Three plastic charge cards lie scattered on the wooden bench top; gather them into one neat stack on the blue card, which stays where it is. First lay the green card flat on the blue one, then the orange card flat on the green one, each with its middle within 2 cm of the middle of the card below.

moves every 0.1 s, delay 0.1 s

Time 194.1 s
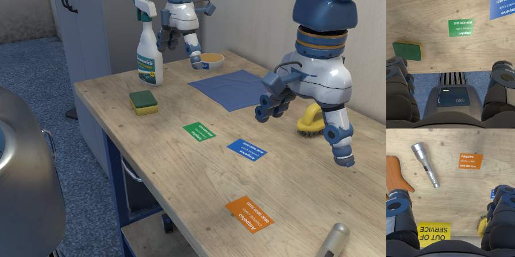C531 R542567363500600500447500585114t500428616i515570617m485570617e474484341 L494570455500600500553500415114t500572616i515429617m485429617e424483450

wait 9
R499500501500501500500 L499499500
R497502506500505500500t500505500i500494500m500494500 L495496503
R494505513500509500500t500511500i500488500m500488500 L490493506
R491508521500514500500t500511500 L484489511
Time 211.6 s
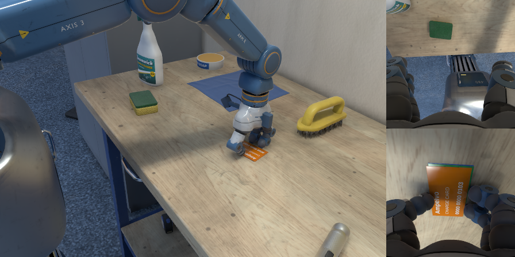C531 R536620430499600498571502570044t500465608i515533610m485532609e486521392 L466550474500600500553500415114t500572616i515429617m485429617e396468457

Ri500505502
Rt500497501i500504501m500503501
R499500499t500498501i500504501m500503501
R499498499t500498501i500504501m500503501
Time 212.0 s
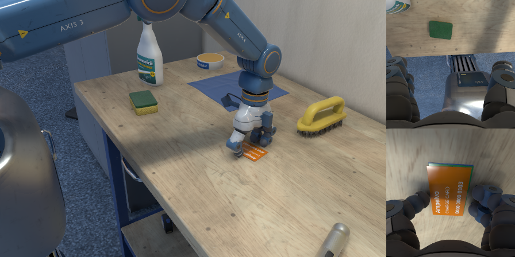C531 R536619430499600498571502570056t500459611i515538612m485538612e486521392 L466550474500600500553500415114t500572616i515429617m485429617e396468457

R499493500t500499500i500504501
R499485499t500501500i500501501
R496477497t500501500i500499500m500499500
R493470494m500499500
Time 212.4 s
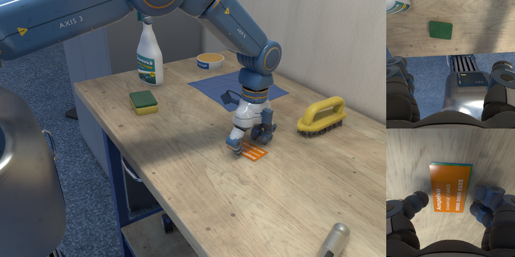C531 R535616430499600498571502570061t500458612i515542613m485541613e485518391 L466550474500600500553500415114t500572616i515429617m485429617e396468457

R486465488
R479463483
R473465479500500501500
R470470477
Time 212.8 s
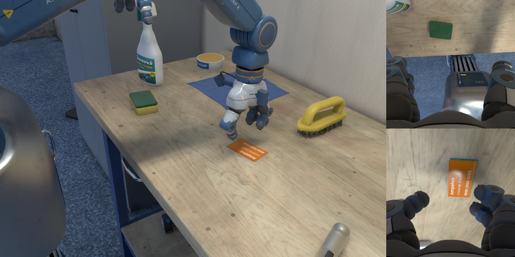C531 R530602425499600499571502570059t500459612i515540613m485540613e481503386 L466550474500600500553500415114t500572616i515429617m485429617e396468457

R472477477
R476484480
R482489485
R487493489
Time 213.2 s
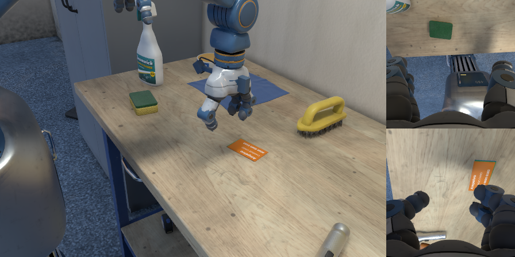C531 R518592415499600499571502570059t500459612i515540613m485540613e474487378 L466550474500600500553500415114t500572616i515429617m485429617e396468457

R493497495
hold
R499500500
hold
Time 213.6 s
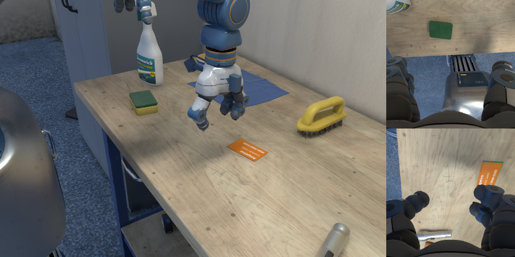C531 R514590413498600499571502570059t500459612i515540613m485540613e471484375 L466550474500600500553500415114t500572616i515429617m485429617e396468457

hold
hold
hold
hold
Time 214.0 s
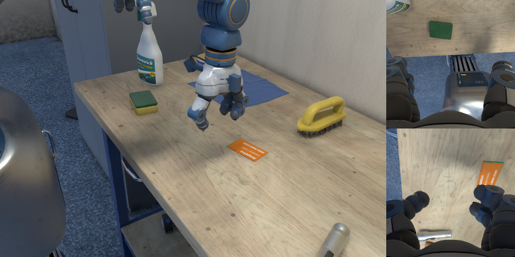C531 R514590413498600499571502570059t500459612i515540613m485540613e471484375 L466550474500600500553500415114t500572616i515429617m485429617e396468457

hold
hold
hold
hold
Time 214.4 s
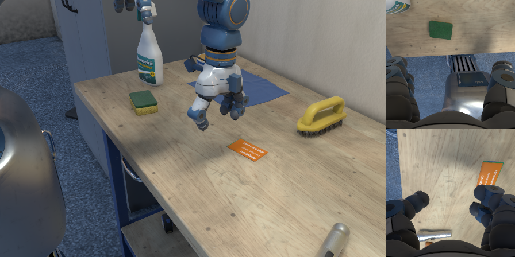C531 R514590413498600498571502570059t500459612i515540613m485540613e471484375 L466550474500600500553500415114t500572616i515429617m485429617e396468457

done
